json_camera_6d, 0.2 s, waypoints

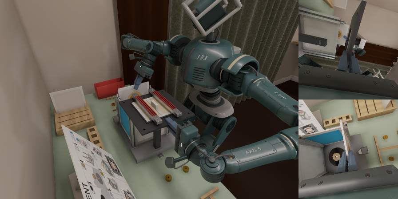R -72 -68 881, -44 86 26, -48 -47 74, 4. L 70 83 604, -47 -47 75, 0 -84 -54, 8. Base. Camera 626, 0 -84 -54
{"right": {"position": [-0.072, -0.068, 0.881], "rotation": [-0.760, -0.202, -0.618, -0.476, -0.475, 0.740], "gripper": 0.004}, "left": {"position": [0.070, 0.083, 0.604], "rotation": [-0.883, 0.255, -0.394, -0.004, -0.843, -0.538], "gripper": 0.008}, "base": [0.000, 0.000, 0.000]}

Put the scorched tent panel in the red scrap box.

{"right": {"position": [-0.071, -0.114, 0.852], "rotation": [-0.756, -0.204, -0.622, -0.476, -0.481, 0.736], "gripper": 0.000}, "left": {"position": [0.070, 0.082, 0.603], "rotation": [-0.883, 0.255, -0.395, 0.006, -0.834, -0.551], "gripper": 0.000}, "base": [0.000, 0.000, 0.000]}
